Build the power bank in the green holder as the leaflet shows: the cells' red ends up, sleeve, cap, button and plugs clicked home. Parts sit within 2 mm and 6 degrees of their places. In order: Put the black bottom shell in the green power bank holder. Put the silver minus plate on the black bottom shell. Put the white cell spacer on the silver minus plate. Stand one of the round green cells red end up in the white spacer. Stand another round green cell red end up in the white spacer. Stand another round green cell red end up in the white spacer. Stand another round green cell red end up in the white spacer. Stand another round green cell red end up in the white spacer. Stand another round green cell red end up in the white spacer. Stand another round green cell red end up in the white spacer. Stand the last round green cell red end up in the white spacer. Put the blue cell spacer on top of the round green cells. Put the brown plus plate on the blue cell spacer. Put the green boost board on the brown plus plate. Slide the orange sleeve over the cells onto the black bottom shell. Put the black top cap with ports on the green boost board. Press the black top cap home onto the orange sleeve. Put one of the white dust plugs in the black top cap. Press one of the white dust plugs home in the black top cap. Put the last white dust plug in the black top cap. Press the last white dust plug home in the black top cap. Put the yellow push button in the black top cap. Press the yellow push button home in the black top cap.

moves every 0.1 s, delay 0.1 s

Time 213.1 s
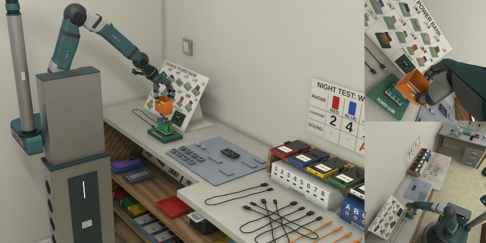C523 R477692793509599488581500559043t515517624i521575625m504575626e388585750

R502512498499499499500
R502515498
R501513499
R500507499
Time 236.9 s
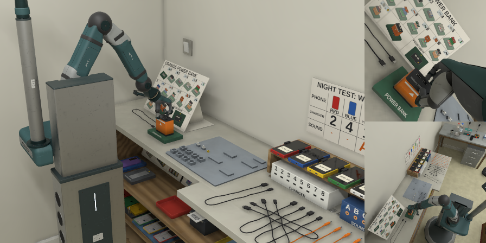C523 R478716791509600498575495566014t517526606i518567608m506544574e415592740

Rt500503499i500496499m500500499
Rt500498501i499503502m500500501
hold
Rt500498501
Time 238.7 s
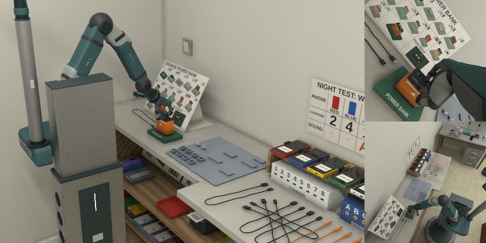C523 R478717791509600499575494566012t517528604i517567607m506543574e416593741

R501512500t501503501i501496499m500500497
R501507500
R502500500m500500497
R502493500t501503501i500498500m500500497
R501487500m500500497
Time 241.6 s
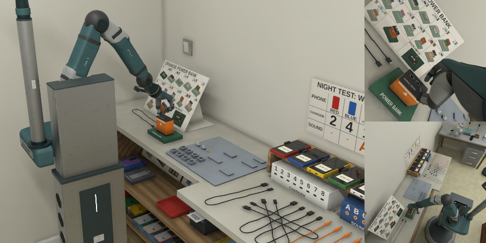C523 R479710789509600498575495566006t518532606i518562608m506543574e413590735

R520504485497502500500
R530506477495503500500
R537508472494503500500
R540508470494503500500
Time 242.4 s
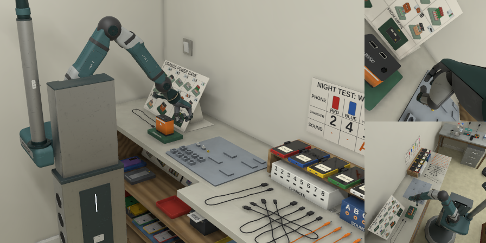C523 R504715771507599485579504561006t518532606i518562608m506543574e427596733

R538511470495501501500
R527520478496501500500
R515528487498500500500
R506529494
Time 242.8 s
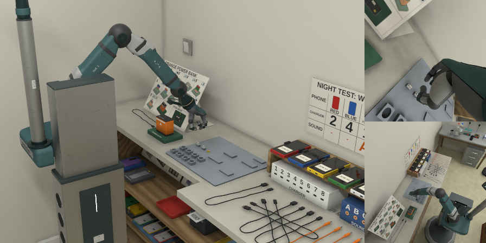C523 R519721759505597477580510560006t518532606i518562608m506543574e437603731

R501525498
R499515499
hold
hold
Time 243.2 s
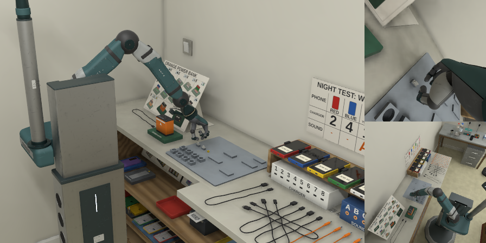C523 R521731757505597476580511560006t518532606i518562608m506543574e443609732

hold
R498506503501502501500
R497512505502504502500
R498514504502503501500
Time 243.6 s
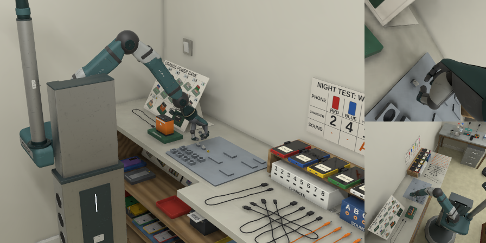C523 R520732758504597477580510559006t518532606i518562608m506543574e443610733

R499513502
R499508501
hold
hold
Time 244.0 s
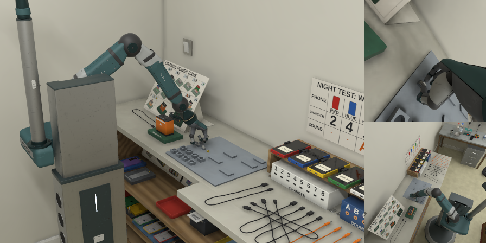C523 R519738759503598478582510557006t518532606i518562608m506543574e446613734

hold
Rt500505500i500495500
hold
Ri501495500
Ri501495500
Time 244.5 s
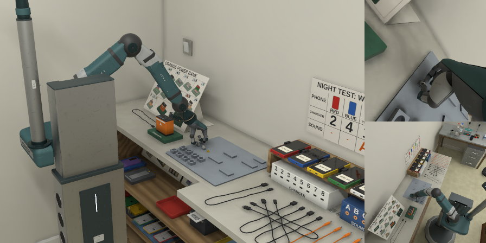C523 R519738759503598478582510557000t518536606i518558608m506543574e446613734

Rt500496500i501495500
Rt500497499i500499499
Rt500500499i500498498m500500499
Rt500503498i500497497m500500497
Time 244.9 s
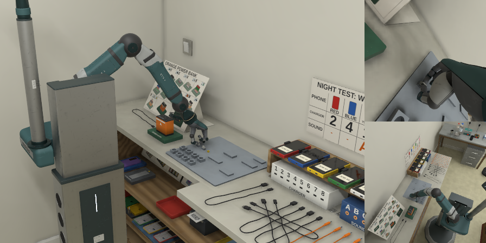C523 R520738759503598478582510557001t518534606i519556608m506543574e446613734

hold
Rt501503499i501495498m500500497
Rm500500497
Rt500503500m500500497
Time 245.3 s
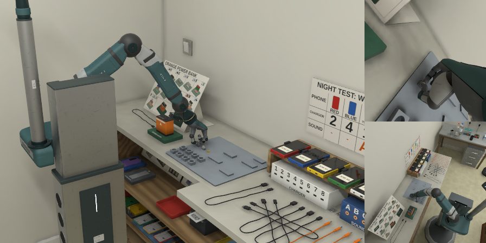C523 R520738759503598478582510557000t518536605i519555607m507543571e446613734

Rm500500497
Rm500500497
Rm500500497
Rm500500497
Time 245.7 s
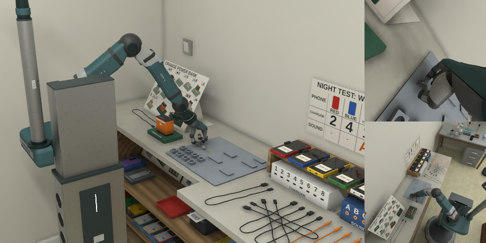C523 R520737759503598479582510557000t518537605i519555608m507543567e446613734

Rm500500497
Rm500501498
hold
R499499499
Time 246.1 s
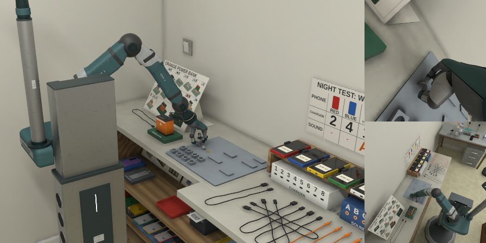C523 R520737759503598479582510557000t518537605i519555608m507544564e446613734

hold
hold
R500499500
hold
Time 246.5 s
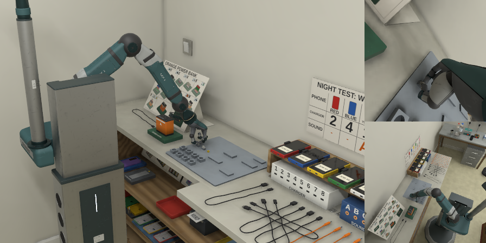C523 R519737759503598478582510557000t518536606i519555608m507544563e445612734

hold
Rt501503499i501495498m500501499
hold
hold
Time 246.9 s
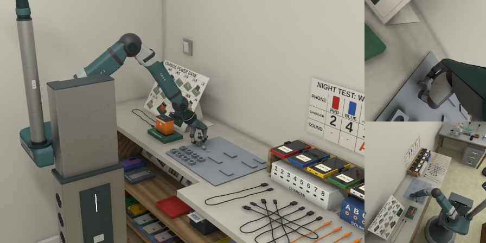C523 R520737759503598478582510557000t518537606i519555608m507545563e445612734

R499495499
R498489499
R492480497
R486473496t500503498i500496498
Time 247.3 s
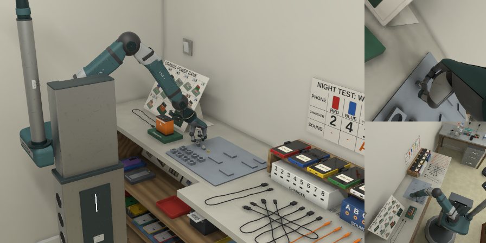C523 R519735759503598478582510557000t518538605i519553607m507545563e444611733

R481467494
R478463492
R476461492
R476462492t500504499
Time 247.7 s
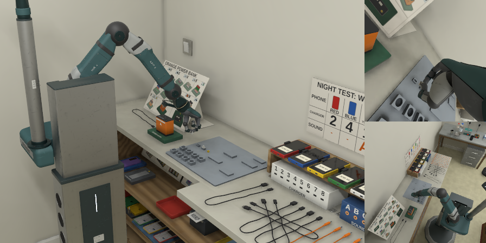C523 R510719756503598479582510557000t518538605i519552607m507545562e433600730

R481469494
R487478495
R493488497
hold
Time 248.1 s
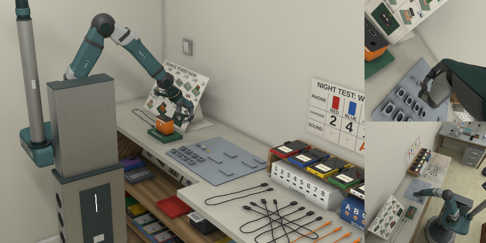C523 R503707753503598479582510557000t518538606i519553608m507545562e421591726

hold
hold
hold
B501500500
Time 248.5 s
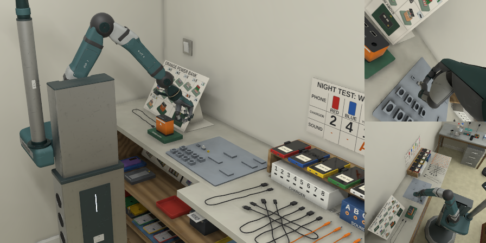C523 R503707753503598478582510557000t518538606i519553608m507545562e420591725

B508500500
B522500500
B537500500
B548500500
